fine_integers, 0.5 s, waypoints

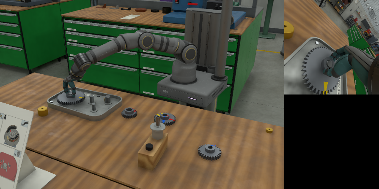R 548 -368 48, 0 0 -100, -12 -99 0, 36, tips 12 15 104, 17 64 105, 3 63 105. Base. Camera 1419 663 669, -74 -51 -43, -57 82 -1
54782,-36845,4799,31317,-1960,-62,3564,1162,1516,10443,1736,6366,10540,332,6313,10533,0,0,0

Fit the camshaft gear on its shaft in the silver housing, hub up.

54763,-36759,4547,31312,-1952,-44,3594,1176,1398,10445,1725,6482,10538,346,6436,10512,-8,3,0
